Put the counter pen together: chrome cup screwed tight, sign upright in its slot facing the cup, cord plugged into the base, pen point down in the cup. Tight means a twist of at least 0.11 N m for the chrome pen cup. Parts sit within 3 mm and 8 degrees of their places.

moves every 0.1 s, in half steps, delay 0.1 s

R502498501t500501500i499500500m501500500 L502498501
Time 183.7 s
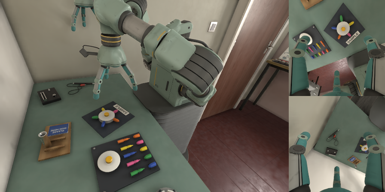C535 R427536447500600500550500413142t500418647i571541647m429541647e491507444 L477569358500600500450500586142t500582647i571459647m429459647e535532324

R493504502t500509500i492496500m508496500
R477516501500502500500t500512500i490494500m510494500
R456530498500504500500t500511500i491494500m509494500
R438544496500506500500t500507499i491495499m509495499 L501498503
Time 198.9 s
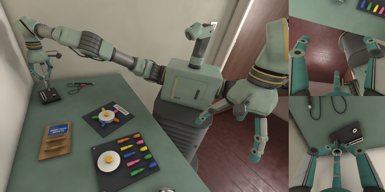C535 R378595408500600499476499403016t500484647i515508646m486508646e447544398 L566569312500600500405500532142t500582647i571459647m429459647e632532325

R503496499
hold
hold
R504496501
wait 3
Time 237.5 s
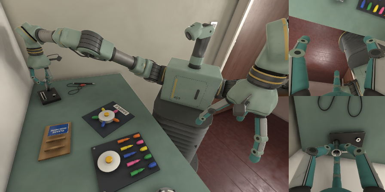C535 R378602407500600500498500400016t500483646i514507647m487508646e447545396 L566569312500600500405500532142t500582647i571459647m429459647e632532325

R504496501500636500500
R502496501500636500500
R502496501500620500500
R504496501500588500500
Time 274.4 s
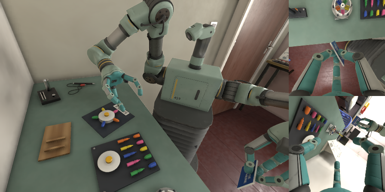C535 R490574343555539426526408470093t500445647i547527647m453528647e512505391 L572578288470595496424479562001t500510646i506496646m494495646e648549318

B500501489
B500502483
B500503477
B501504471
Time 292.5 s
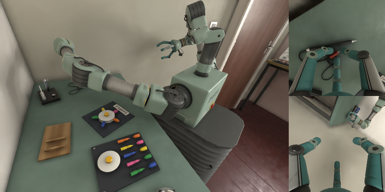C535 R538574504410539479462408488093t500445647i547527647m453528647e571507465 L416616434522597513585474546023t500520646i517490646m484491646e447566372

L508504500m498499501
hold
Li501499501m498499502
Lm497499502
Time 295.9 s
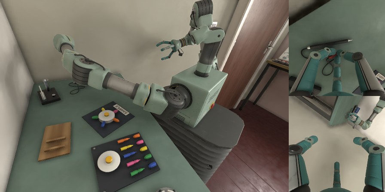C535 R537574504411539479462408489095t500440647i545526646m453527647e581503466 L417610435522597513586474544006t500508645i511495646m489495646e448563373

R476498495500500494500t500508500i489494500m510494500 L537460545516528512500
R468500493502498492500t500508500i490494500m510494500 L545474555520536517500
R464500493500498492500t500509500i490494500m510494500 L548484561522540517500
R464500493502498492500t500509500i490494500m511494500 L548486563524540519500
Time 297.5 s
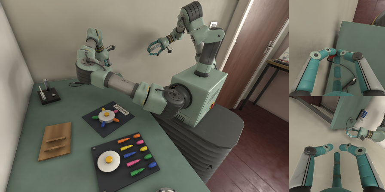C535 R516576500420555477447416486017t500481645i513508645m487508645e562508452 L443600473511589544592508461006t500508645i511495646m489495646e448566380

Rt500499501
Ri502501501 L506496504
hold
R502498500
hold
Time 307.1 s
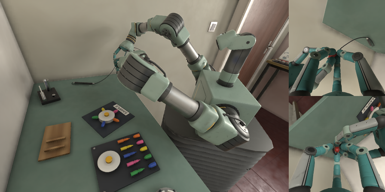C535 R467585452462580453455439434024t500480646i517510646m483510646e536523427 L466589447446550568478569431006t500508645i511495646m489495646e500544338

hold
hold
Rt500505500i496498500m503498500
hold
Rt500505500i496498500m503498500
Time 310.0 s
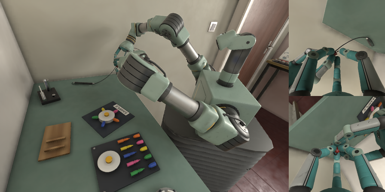C535 R467586452462580453455440434006t500490647i510506647m489506646e536523427 L466589447446550568478569431019t500518646i516492645m485492647e500544338

Rt500519489i477486483m523487484 Lm500499500
Rt500521488i475485481m525486482
Rt500522487i474485480m526485480 Li505495503
hold
R504494499 L506496492
R507488502 L513496475i505495503
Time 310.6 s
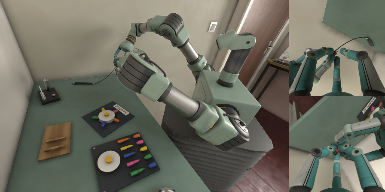C535 R468586452462580453455440434006t500491646i509506646m489506646e536523427 L467589446446550568478569431021t500518646i517490646m485491647e500544338

R507478515504498499500 L517494463i505495503
R504472537511496494500t500519489i477486483m524487483 L518494458i502499501
R497470556520492491500t500515491i481488487m519489487 L514494466i497503499
R491476570525488487500e472532543 Li496504498
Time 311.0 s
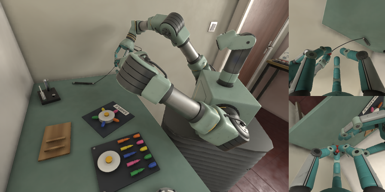C535 R468582457464583456455444431006t500491646i509506647m489506646e536522430 L469588441446550568478569431023t500518646i520488648m485491647e500543332

R488480567525488488500
R491486556522490491500 L503498497i498502499
R493488536516494493500
R500492519
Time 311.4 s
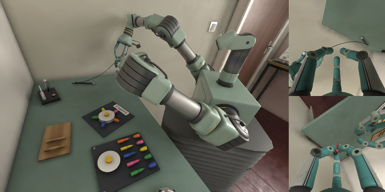C535 R466580467473590466456457421006t500490646i509506647m489506646e532526436 L469588440446550568478569431020t500518646i516491647m485491647e500543331

hold
hold
hold
hold
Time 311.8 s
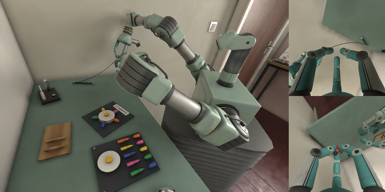C535 R466580468473590467456458421006t500490646i509506647m489506646e532527437 L469588440446550568478569431020t500518646i516491646m485491647e500543331

B500498503
B501495510
B502489520
B502484529
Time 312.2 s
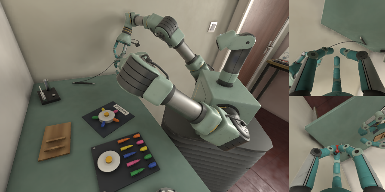C535 R463580465474590466459458419006t500490646i509506647m489506646e530527437 L467588437443550566480569431020t500518646i516491646m485491647e501543331

B503478539
B504474548
B505469556
B506466563
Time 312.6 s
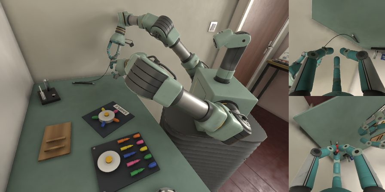C535 R454580458479590463469458415006t500490646i509506647m489506646e524527438 L461588431436550559489569429020t500518646i516491646m485491647e508543329

B507462569
B507459575
B508456580
B508454584
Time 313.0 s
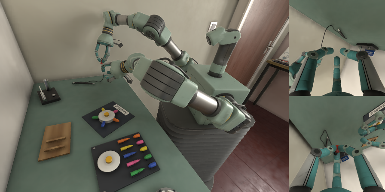C535 R438580440488590459490458410006t500490646i509506647m489506646e512527437 L452588416424550542506569428020t500518646i516491646m485491647e520543327

B509453586
B509453587
B510453588
B509453587
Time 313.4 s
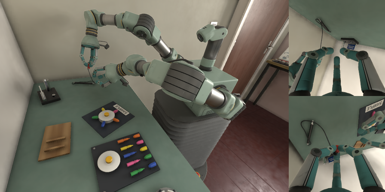C535 R427580418498590457512458410006t500490646i509506647m489506646e500527433 L446588398416550522523569432020t500518646i516491646m485491647e534543329

B509454585
B508455582
B508457578
B507460573
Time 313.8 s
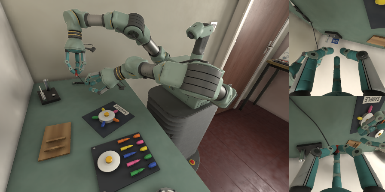C535 R422580399507590458530458414006t500490646i509506647m489506646e489527427 L444588382413550505536569438020t500518646i516491646m485491647e546543333

B506464566
B505468559
B505472551
B504477543
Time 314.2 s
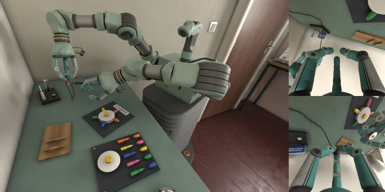C535 R421580380515590460545458422006t500490646i509506647m489506646e482527421 L446588368414550489547569445020t500518646i516491646m485491647e555543338

B503481534
B502486525
B501492515
hold
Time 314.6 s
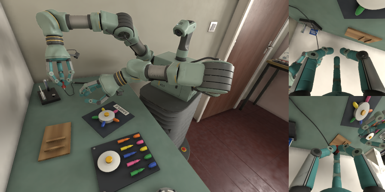C535 R421580373517590461550458425006t500490646i509506647m489506646e479527417 L447588363415550483551569449020t500518646i516491646m485491647e558543341

hold
hold
hold
hold
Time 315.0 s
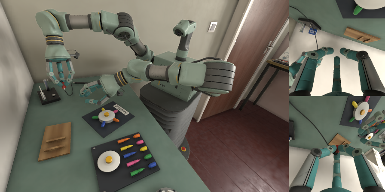C535 R421580373517590461550458425006t500490646i509506647m489506646e479527417 L447588363415550483551569449020t500518646i516491646m485491647e558543341

hold
hold
R497504514506496503500
R488514530511492506500e486516492
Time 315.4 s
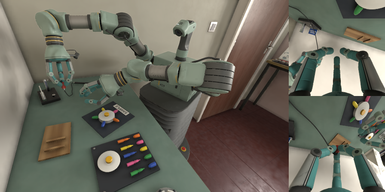C535 R421580374517591461551458425006t500490646i509506647m489506646e479527417 L447588363415550483551569449020t500518646i516491646m485491647e558543341

R471528553520486511500e480526489
R460540570528482517500
R451550584534478519500
R446554592537476522500
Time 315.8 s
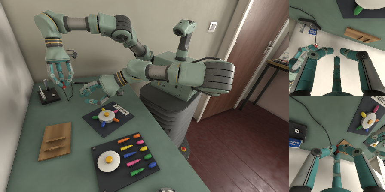C535 R414587385512597477561475425006t500490646i509506647m489506646e477530416 L447588363415550483551569449020t500518646i516491646m485491647e558543341

R444558597538476521500
R443556593538476521500
R444552568531480517500 L503498500
R441542540523486514500
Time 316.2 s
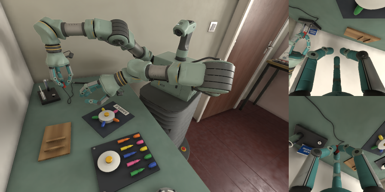C535 R406596398504600496571494430006t500490646i509506647m489506646e473534414 L447588363415550483551569449020t500518646i516491646m485491647e558543341

R436536505514492508500
R433530482
R439524474503498503500
R452518475
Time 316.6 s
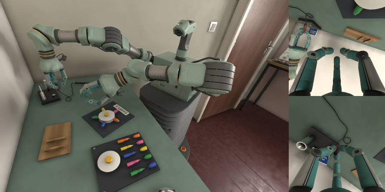C535 R395601398501600502574501433006t500490646i509506647m489506646e463543415 L447588363415550483551569449020t500518646i516491646m485491647e558543341

R472508483
R487502490
hold
hold
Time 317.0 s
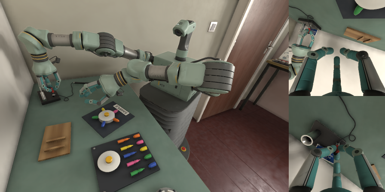C535 R391603395500600502574501433006t500490646i509506647m489506646e458548417 L447588363415550483551569449020t500518646i516491646m485491647e558543341

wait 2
R506490508
R509484514
R510478518
R509478517500508500500
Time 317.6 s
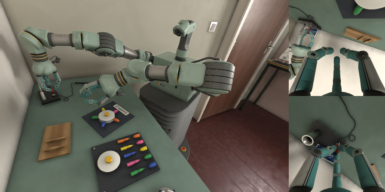C535 R391602397500600502574501433006t500490646i509506647m489506646e459546417 L447588363415550483551569449020t500518646i516491646m485491647e558543341

R507484513501546501500e499502501
R504492507501592501500e497516494
R504496504501628504500e498524484
R504498501501644504500t500517491i480488486m521488486
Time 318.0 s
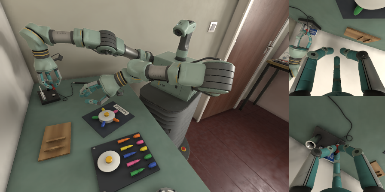C535 R391600398500600502552502415006t500490646i509506647m489506646e459546416 L447588363415550483551569449020t500518646i516491646m485491647e558543341

R504498501501650504500t500519489i477486483m523487484
R504496501500652503500t500521487i475485481m525486481
R503496500500652503500i474484480m526485480
R503496500500650503500e491538492
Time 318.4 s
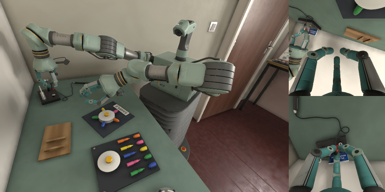C535 R391600399501600503473503404006t500491646i509506646m489506646e459552413 L447588363415550483551569449020t500518646i516491646m485491647e558543341

R503498500501650504500
R504498499501644504500
R506506494500606503500
R507510487
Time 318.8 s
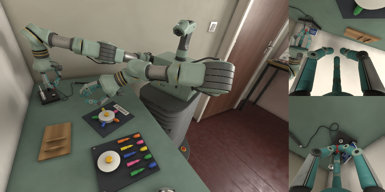C535 R391600398501600503412502453006t500491646i509506646m489506646e459557411 L447588363415550483551569449020t500518646i516491646m485491647e558543341

R505514483
R503510483500506500500
R501506487
R500502494
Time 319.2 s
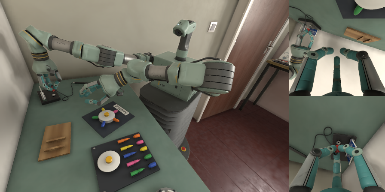C535 R392602395501600503405502469006t500491646i509506646m489506646e458559410 L447588363415550483551569449020t500518646i516491646m485491647e558543341

hold
R503498500
hold
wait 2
R506502503494500500500t500525484i470482475m530483476
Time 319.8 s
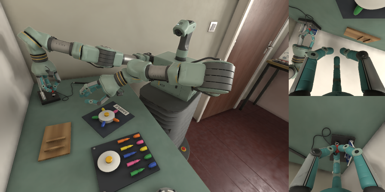C535 R391603395501600503405502469006t500491646i509506646m489506646e458560411 L447588363415550483551569449020t500518646i516491646m485491647e558543341

R506506503492500500500t500529479i466480468m535480469
R506510503492500500500t500530479i465479467m535480468
R506510503494500500500m536480467
R504510501t500525483i470482474m531482474
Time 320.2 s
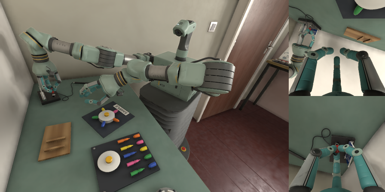C535 R392604395501600499405501469005t500491646i509506646m490506646e459560409 L447588363415550483551569449020t500518646i516491646m485491647e558543341

R503510503t500521486i473484479m527484479
R504512501
R504514501
R503518500t500524484i470482475m530483475e496512499
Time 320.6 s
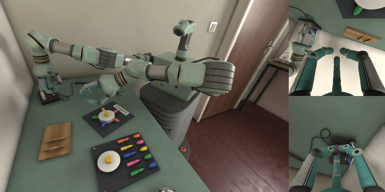C535 R392606395501600498405500469005t500491646i509506646m489506646e459561408 L447588363415550483551569449020t500518646i516491646m485491647e558543341

R503522500t500527481i468480470m533481471e496512499
R503522500t500529478i465479466m536480467
R503524500t500529479i465479467
R501524499
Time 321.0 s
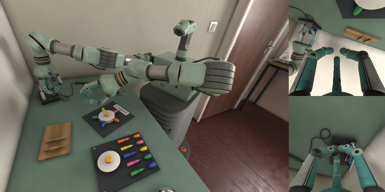C535 R392607395500600498405500469005t500492646i509507646m490506646e460561408 L447588363415550483551569449020t500518646i516491646m485491647e558543341

hold
hold
hold
R503512500
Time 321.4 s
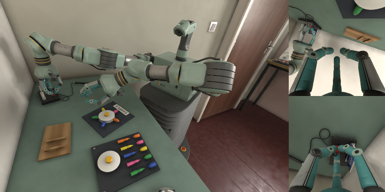C535 R392608395500600498405500469005t500492646i509507646m490506646e460562408 L448588363415550483551569449020t500518646i516491646m485491647e558543341

R503504500
R503498500
R503494500
R503492500
hold
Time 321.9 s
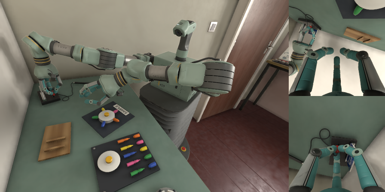C535 R392607395501600498405500469005t500492646i509506646m490506646e460561408 L447588363415550483551569449020t500518646i516491646m485491647e558543341

Rt500527481i467480470m533481471
Rt500523486i472483478m529484478
Rt500525483i469481473m532482474
Rt500528480i466479468m534480469
Rt500529478i465479466m536480467
hold
Rt500526481i468480470m533481471
Rt500513491i481488486m520489486
Rt500497499i499498498m502499498
Rt500492500i506502500m496503500
